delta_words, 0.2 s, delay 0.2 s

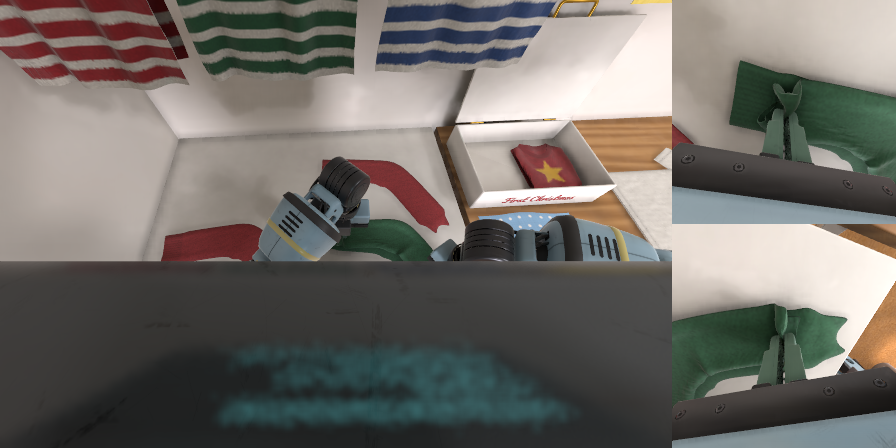R 240 585 159, 0 100 0, 56 0 -83, 4. L 15 583 286, 0 100 0, 100 0 0, 4. Base. Head 0 62. Camera 728, 0 88 47, 100 0 0

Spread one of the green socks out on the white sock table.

R right 2 near 4 tipaway 0 open 40 L left 3 open 40 B500500500
